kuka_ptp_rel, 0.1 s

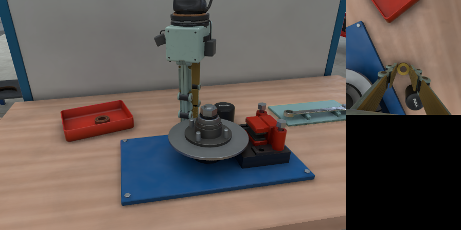R joints 30 54 82 0 44 90, 820 -455 28, 0 0 -100, 87 -50 0, 40. Torso joints 145. Camera 144 -305 372, 89 -14 -44, -16 -99 -3

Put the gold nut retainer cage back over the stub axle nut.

PTP_REL {A1 0.00, A2 -0.38, A3 -0.09, A4 0.00, A5 0.47, A6 0.00}
GRIP(36.8)
